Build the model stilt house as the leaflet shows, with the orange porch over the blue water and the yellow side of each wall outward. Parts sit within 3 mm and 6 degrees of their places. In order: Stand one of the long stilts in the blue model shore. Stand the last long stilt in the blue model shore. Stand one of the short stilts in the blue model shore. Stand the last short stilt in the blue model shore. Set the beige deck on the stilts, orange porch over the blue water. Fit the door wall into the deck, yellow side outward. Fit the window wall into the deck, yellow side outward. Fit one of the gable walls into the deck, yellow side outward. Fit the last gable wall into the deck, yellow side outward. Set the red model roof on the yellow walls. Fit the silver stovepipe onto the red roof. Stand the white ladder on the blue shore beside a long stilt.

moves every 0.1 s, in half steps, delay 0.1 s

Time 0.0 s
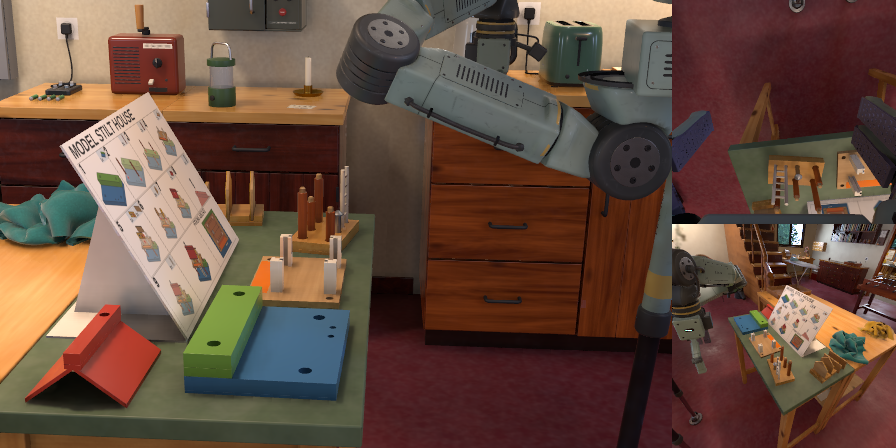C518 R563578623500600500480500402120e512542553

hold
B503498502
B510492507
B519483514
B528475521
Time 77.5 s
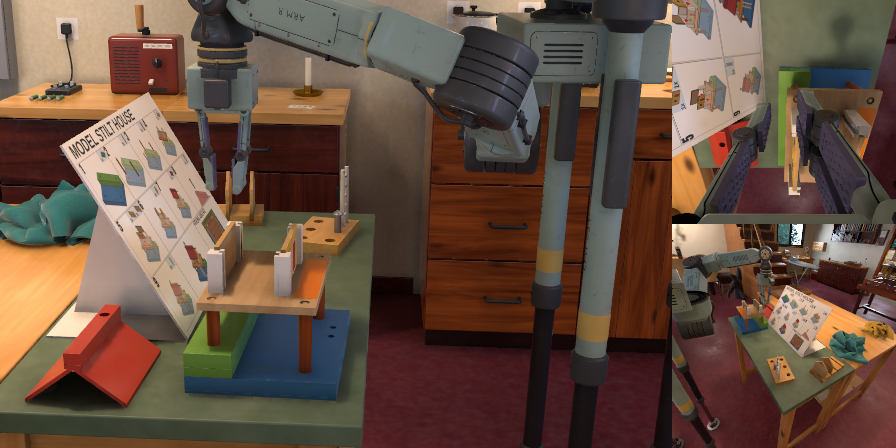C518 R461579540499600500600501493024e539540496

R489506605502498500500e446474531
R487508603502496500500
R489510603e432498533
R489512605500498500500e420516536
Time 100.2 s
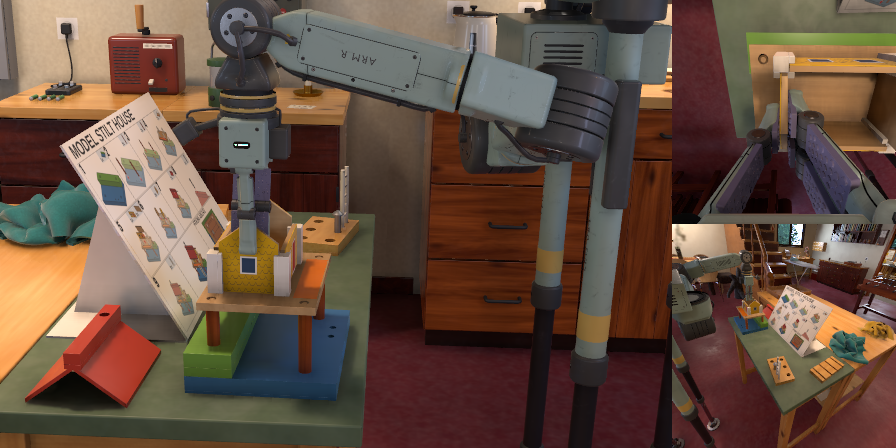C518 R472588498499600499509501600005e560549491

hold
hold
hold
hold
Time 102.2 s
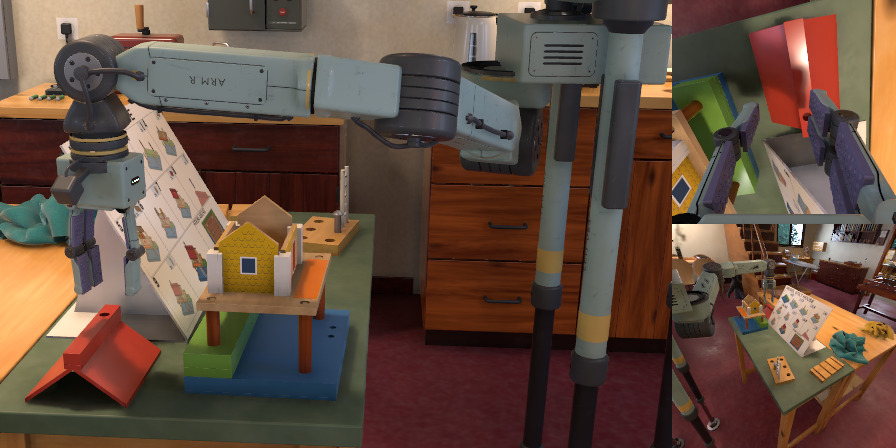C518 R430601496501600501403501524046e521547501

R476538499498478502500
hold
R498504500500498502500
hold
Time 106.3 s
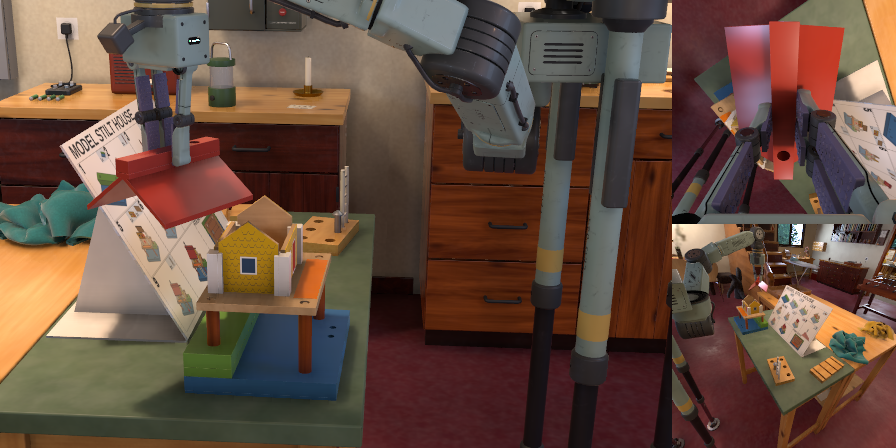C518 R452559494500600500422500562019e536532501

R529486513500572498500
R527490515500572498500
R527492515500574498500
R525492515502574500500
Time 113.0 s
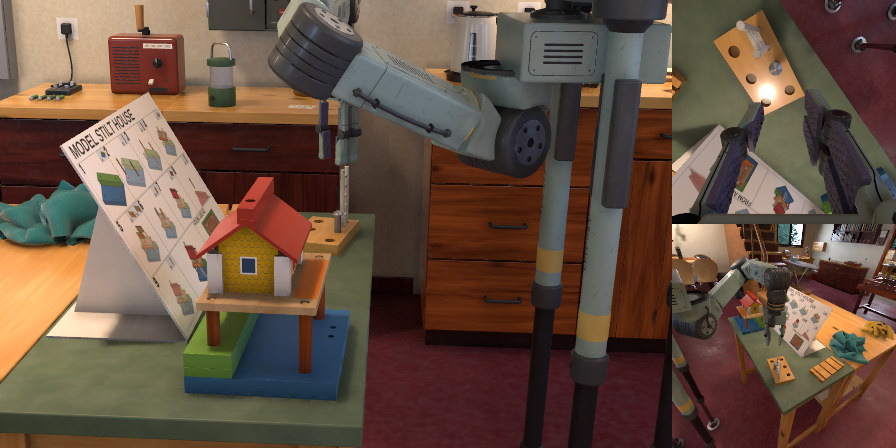C518 R499590623500600499572499431038e490537534

R503514510
R500504502
hold
hold
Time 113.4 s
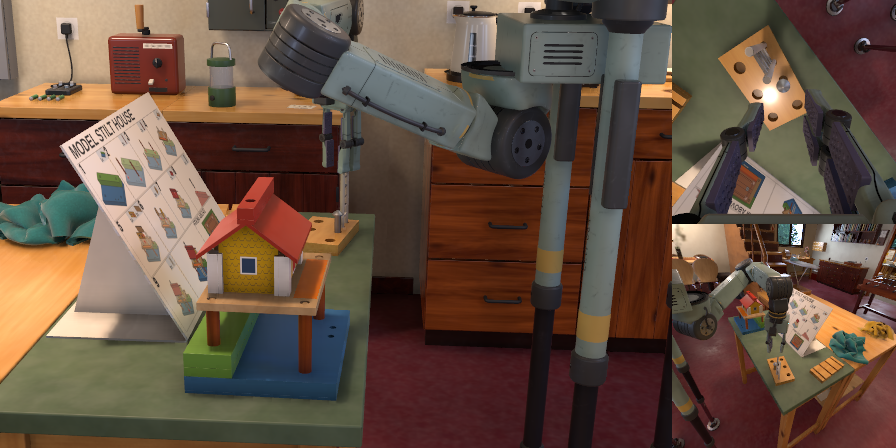C518 R499594626500600499571500429038e487538537

hold
R500520502
R500544502500502500500
R500562500
R500570500
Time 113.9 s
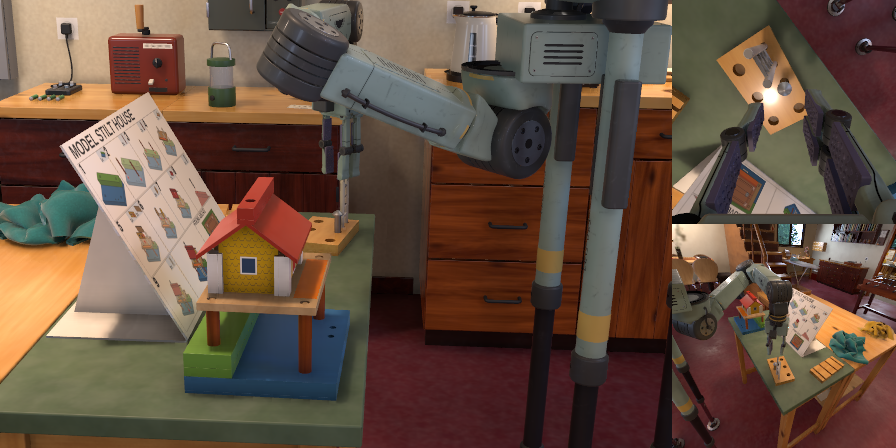C518 R499598627500600500570500429038e486540538

R502574500
R502572500502500500491
R500550500
R500526500
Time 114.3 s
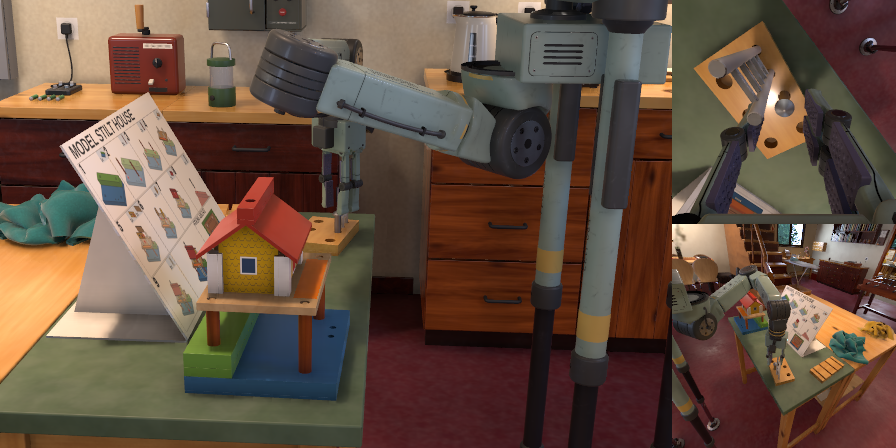C518 R500614627500600500570500429036e484546538

R500512500
hold
hold
R500500500500500500481
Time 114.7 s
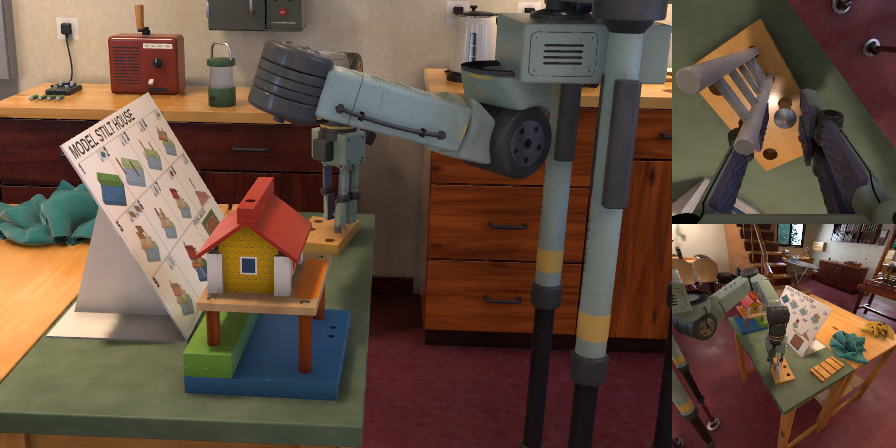C518 R499618627500600500570500429029e483547538

hold
hold
hold
hold
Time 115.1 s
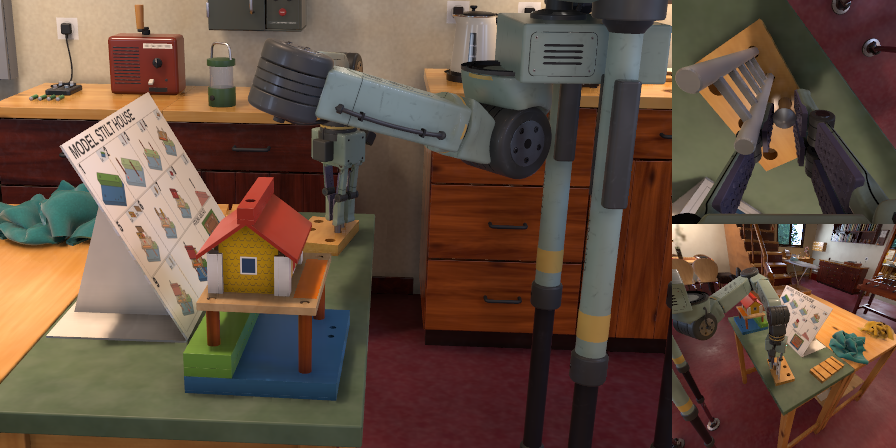C518 R499618627500600500570500429018e483547538

hold
hold
hold
hold
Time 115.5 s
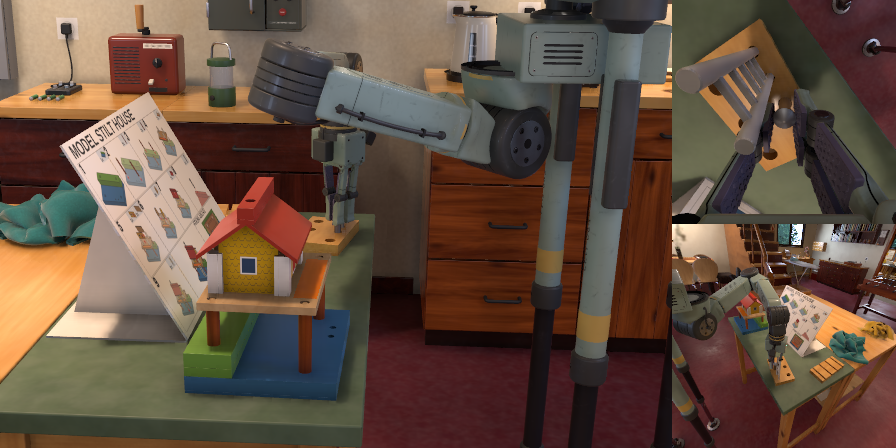C518 R499618627500600500570500429017e483547538

hold
R500474500
R499446494
R495430469
R488428442
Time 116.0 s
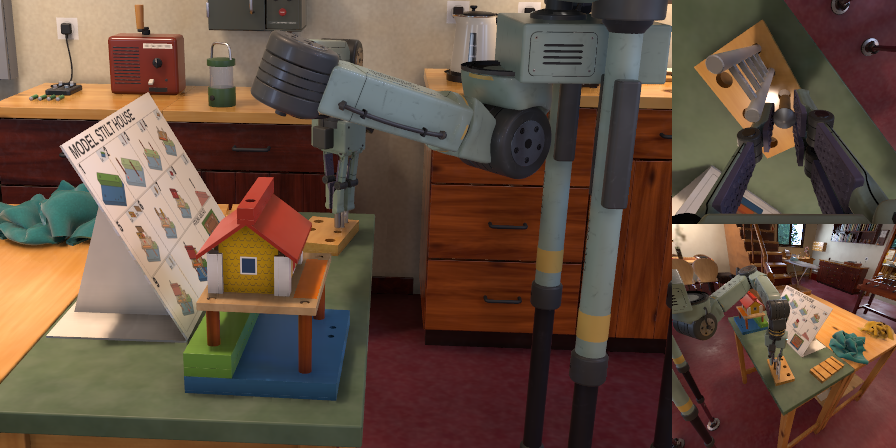C518 R499611626500600500570501428017e484545537

R482430422
R481438415
R481442412
R481444410
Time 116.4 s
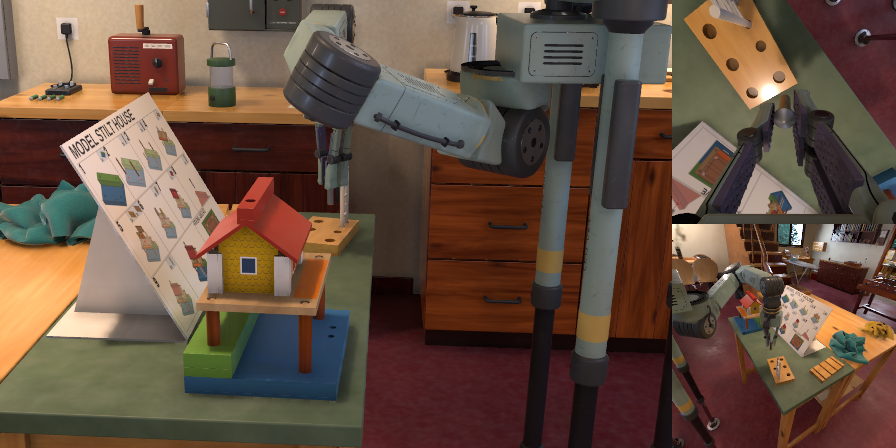C518 R496596609500600501570501428017e496544521

R480446405
R480450405e587490439
R480452405e602466447
R480450403e601470454
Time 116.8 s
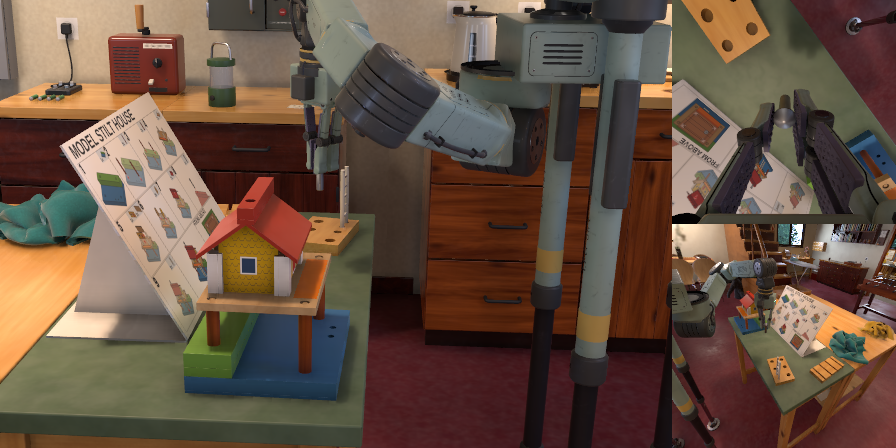C518 R491585589500600501570501429017e512547506

R480452403e594478466
R478454403e585484473
R478454401e580480482
R480456403e574480488
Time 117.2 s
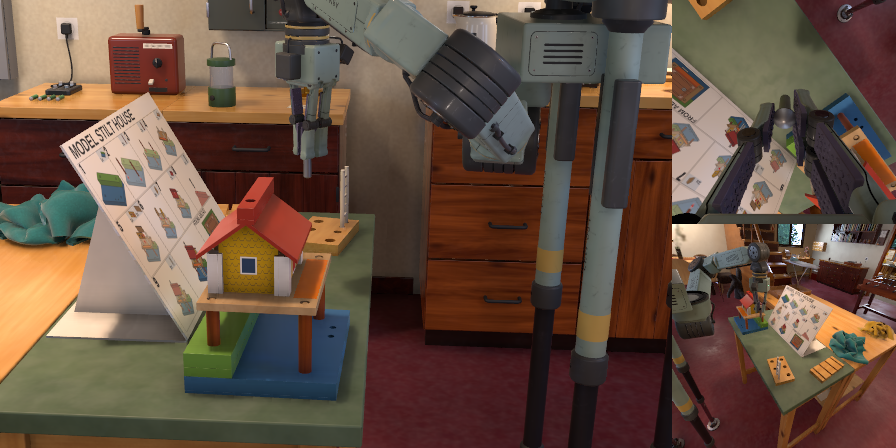C518 R487574568500600501570501428017e533542497

R478456401e569476493
R479458399e561478498
R479462399e542490498
R478466401e530494499
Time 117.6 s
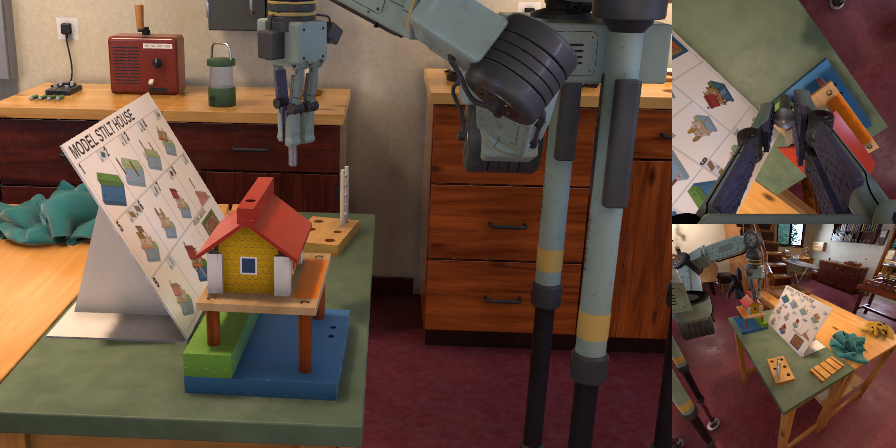C518 R483565547500600501570501429017e548537496

R477466399e532480505
R477468395e524484505
R477474393e508498501
R477482395e498508496
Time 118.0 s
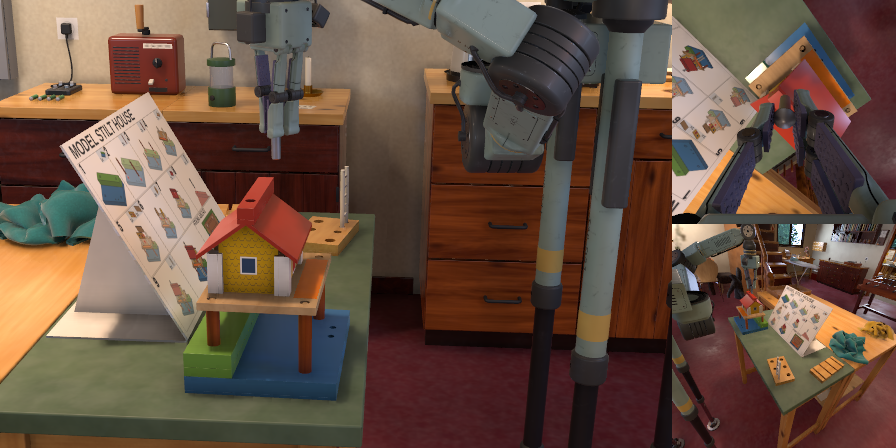C518 R478557525500600501570501428017e554535496

R477498399e500504498
R478514407e504502498
R485532436e510502499
R491542469e513510495
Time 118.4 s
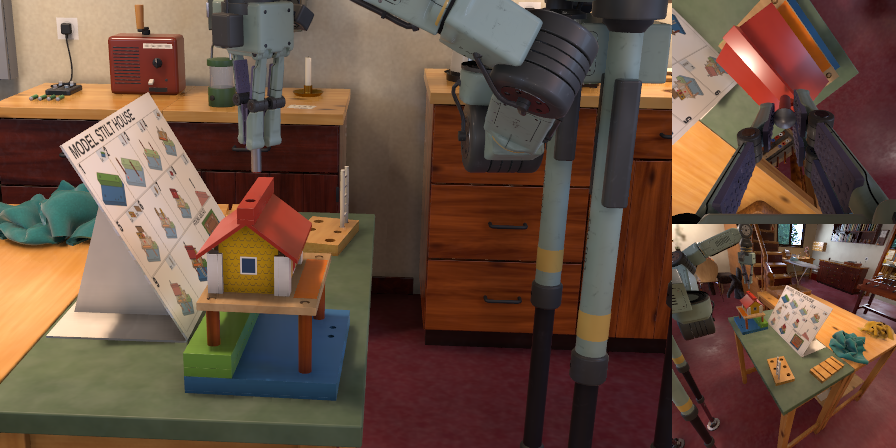C518 R474558504500600501570501429017e554536495

R497530490e508508497
Re504504498
hold
R500500502
hold
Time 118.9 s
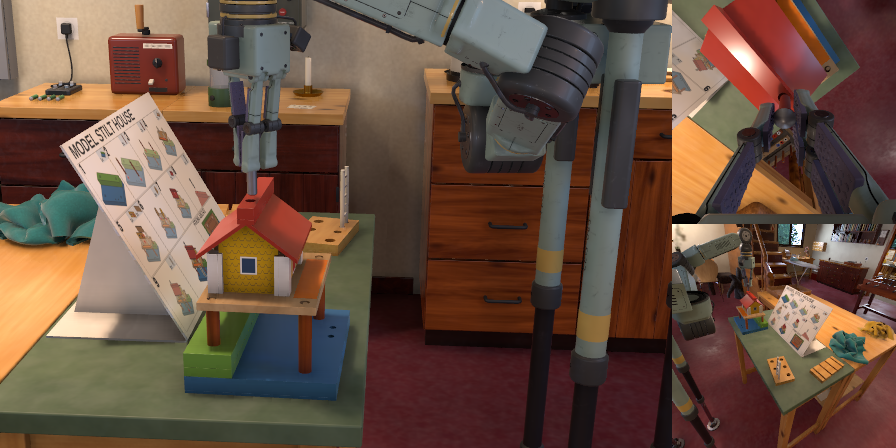C518 R473563502500600500570500429017e556537495

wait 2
R498504500
R496508500
R496510500
R498510500
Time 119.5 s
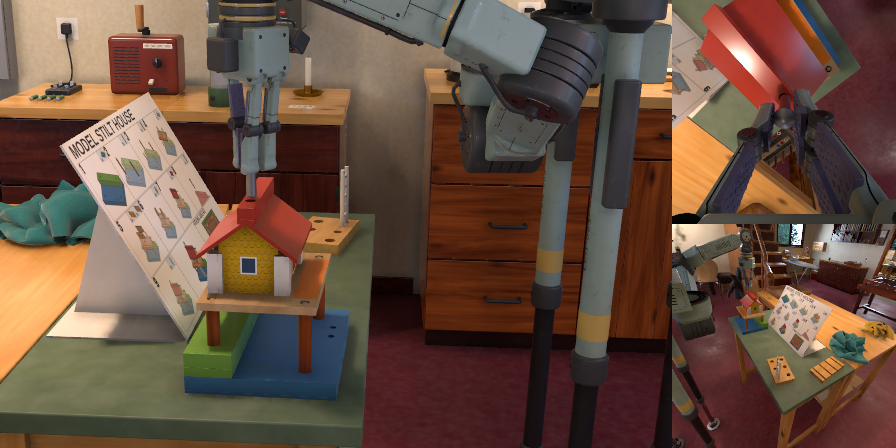C518 R473564502500600500570500429017e556538495

R500510500
R500510500
R500510500
R500510500
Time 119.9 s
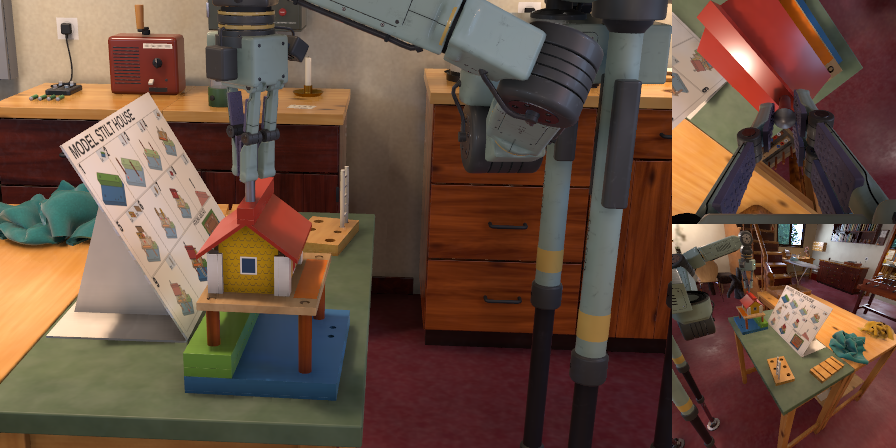C518 R472566502500600500570500429017e556539494

R500510500
R500510500
hold
hold
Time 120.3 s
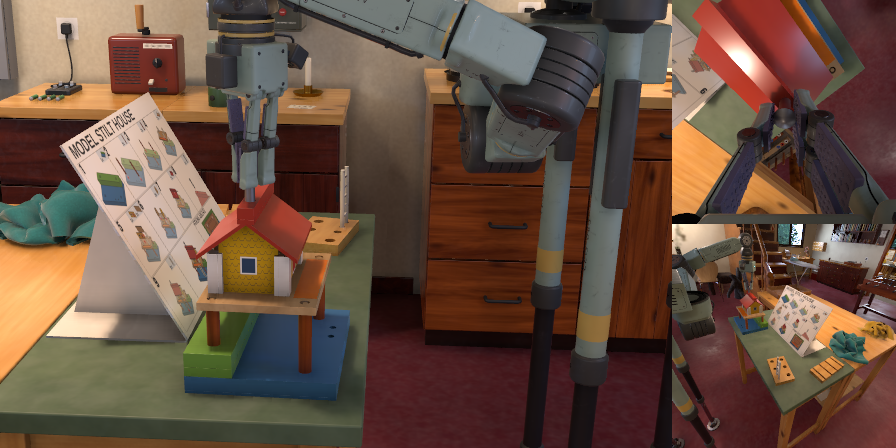C518 R472568502500600500570500429017e556540494

R500502500500498500515
hold
hold
hold
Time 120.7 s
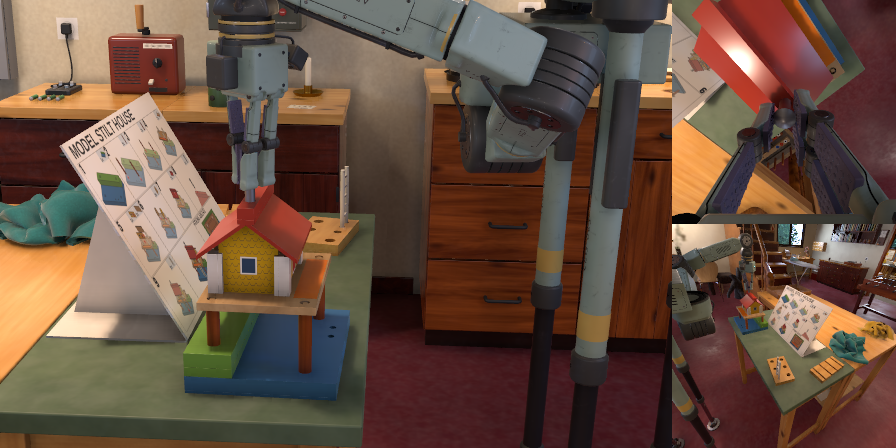C518 R472568502500600500571500429017e556540494

hold
hold
hold
hold
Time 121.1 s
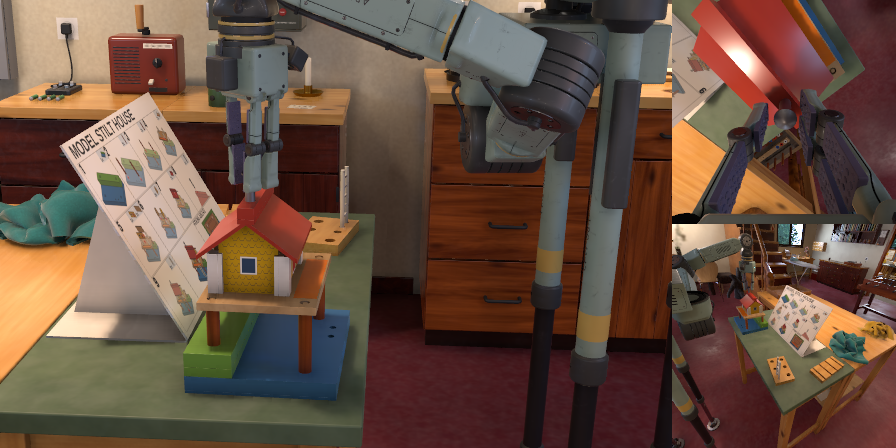C518 R472568502500600500571500429032e556540494

R500496500
R500474500
R501452506500502500513
R510456539500510500500
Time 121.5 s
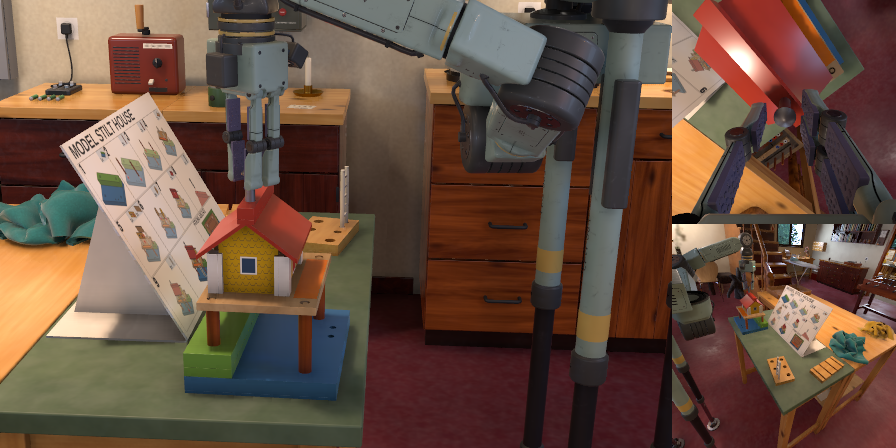C518 R472566502500600500571500429032e556539494

R518472576500518500521
R522490597498522500500
R523504603500522500500
R525514603502522500500
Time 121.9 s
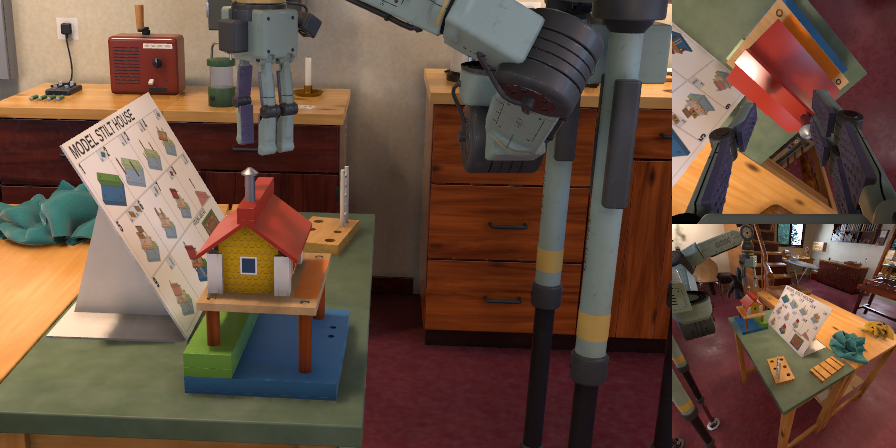C518 R476560516500600499562500422054e556535496

R525516603502522500500
R525518607502524498500
R525520605502524498500
R523522603502524500500
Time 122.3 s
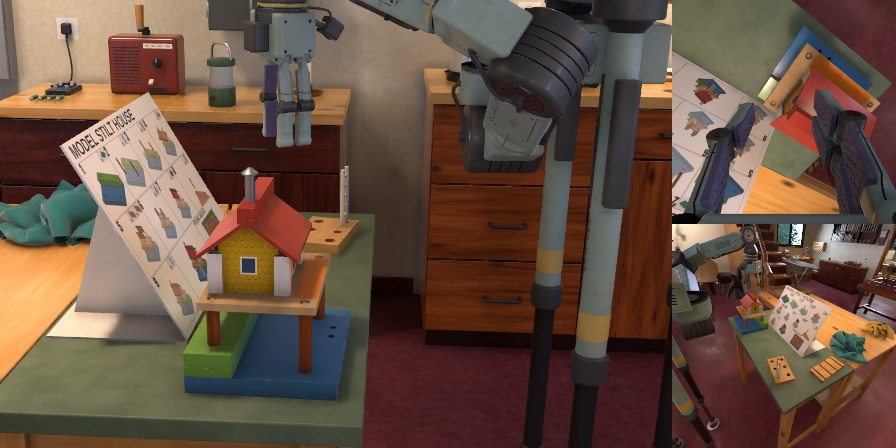C518 R481563538499600499548500412054e553535496

R523524601502524500500
R525524605502524498500e458484514
R523524603502522498500
R523524603502522500500
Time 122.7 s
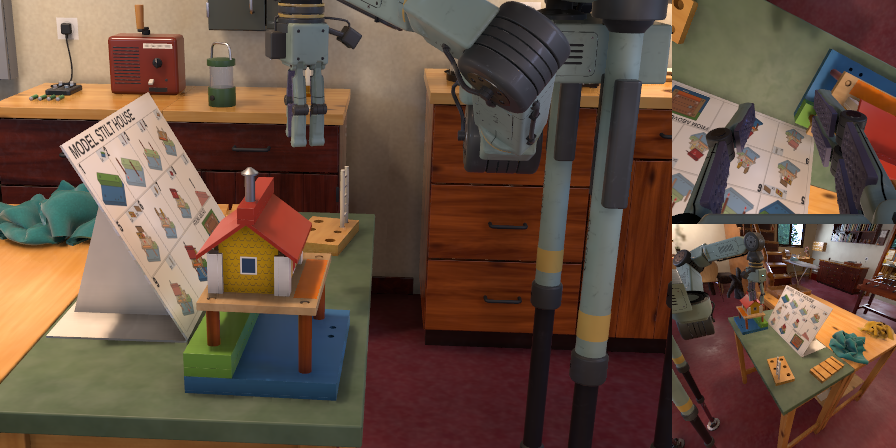C518 R486568560499600499532500405054e545533498

R523526601502522500500
R525528603502524500500e414500531
R523528603502524500500e394518535
R523528601502522498500e390518547
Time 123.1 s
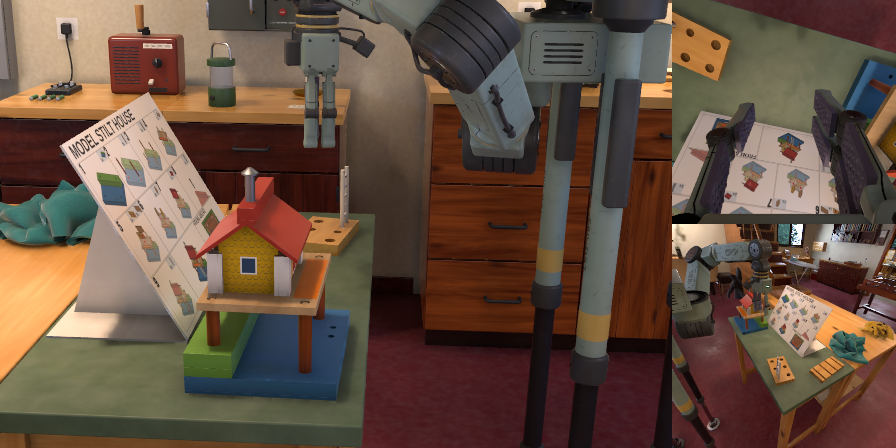C518 R491573583499600499515499401054e531530504

R523530603502522498500e389516561
R523530601502522500500e396514569
R525532603502524500500e395518583
R523532601502522500500e404518590
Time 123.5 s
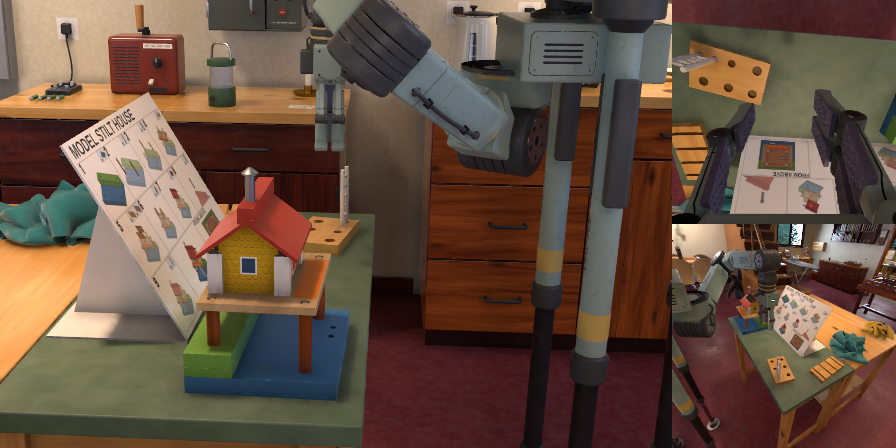C518 R496579604500600499499499400054e507533516

R523534601502522500500e407524601
R522534595502522500500e419528602
R521536591502520500500
R515534570502516500500
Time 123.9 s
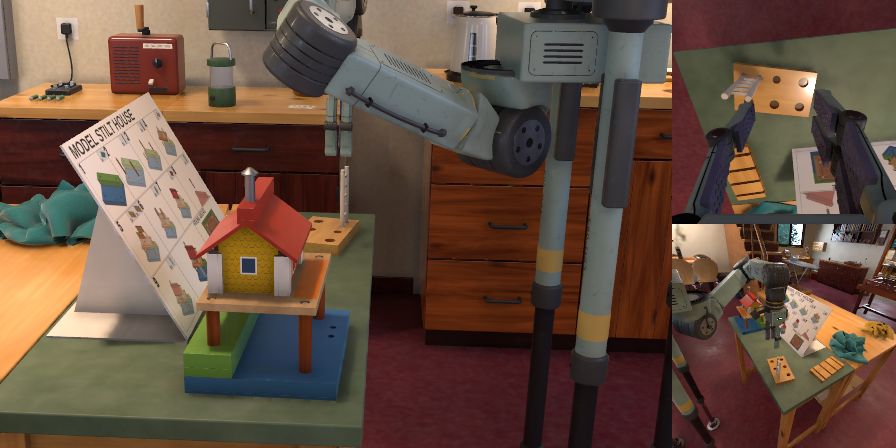C518 R501587626500600499482499402054e487538538

R511530547502510500500
R504516523502504500500
R501504508
hold
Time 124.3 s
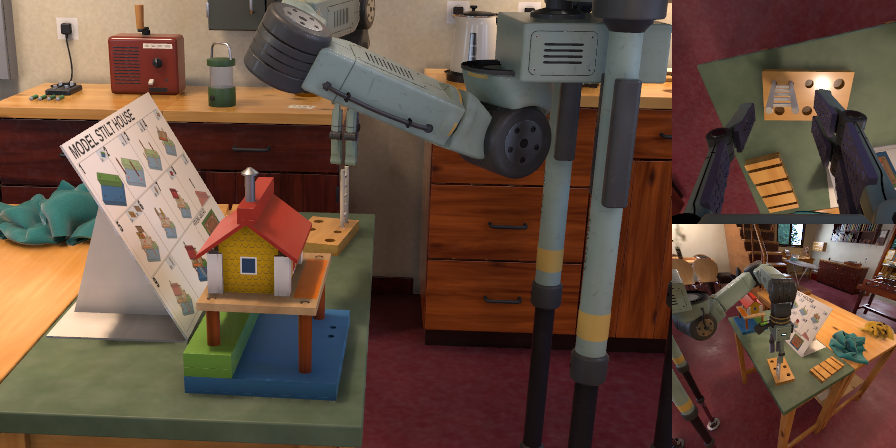C518 R504593637500600500474499403054e481538550

hold
hold
R500516500500502500500
R500530500500502500491
R500532500
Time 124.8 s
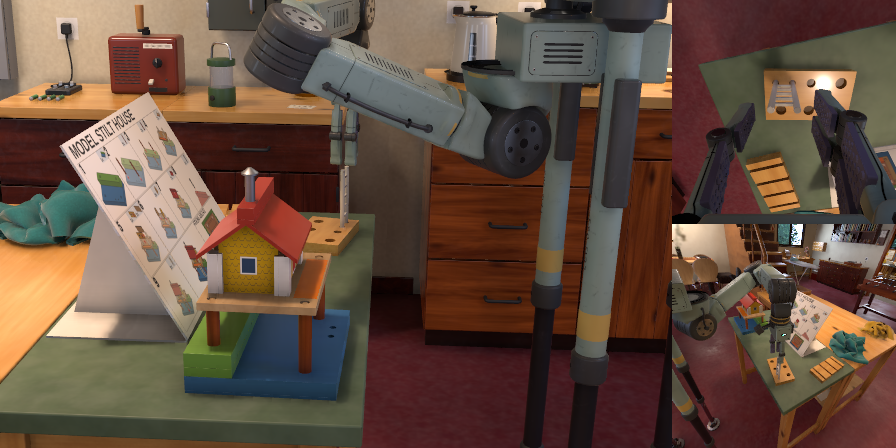C518 R504594637500600500473500404054e481539550

R500524500
R500514500
hold
hold
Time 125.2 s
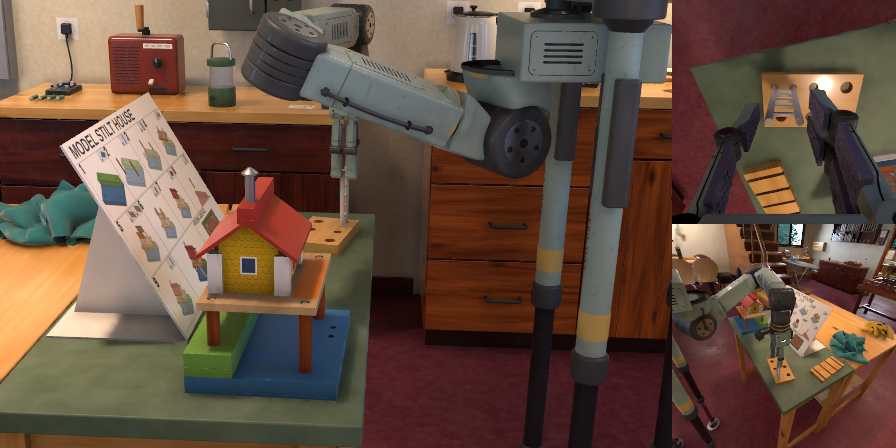C518 R504599637500600500473500404045e480541550

R500500498500500500480
hold
R500500500
hold
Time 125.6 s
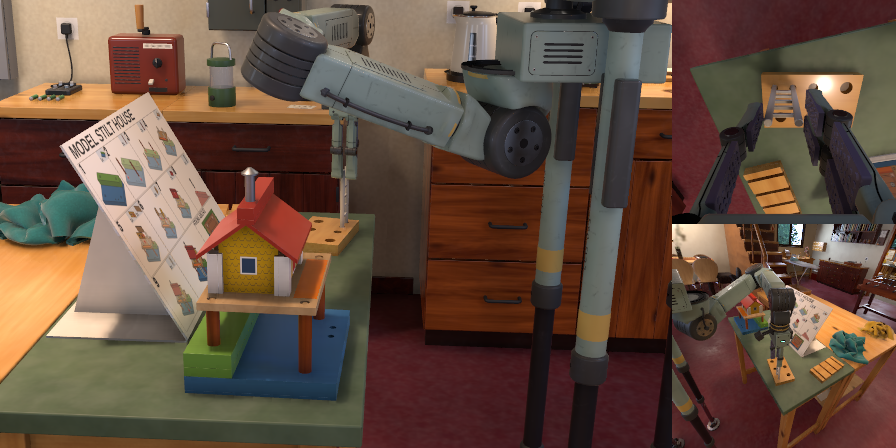C518 R504599637500600500473500404036e480541550

hold
hold
hold
hold
